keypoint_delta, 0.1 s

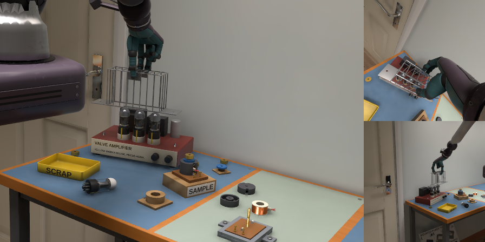R -96 229 1326, -1 100 -1, 30 1 95, 47, tips 15 14 124, 24 76 125, 6 76 125, -10 42 56, -22 41 52. Camera 473, 2 26 97, 100 -7 0

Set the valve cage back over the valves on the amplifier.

R505483522505500515496500486t501517497i499492498m501491497r500500500l500500500
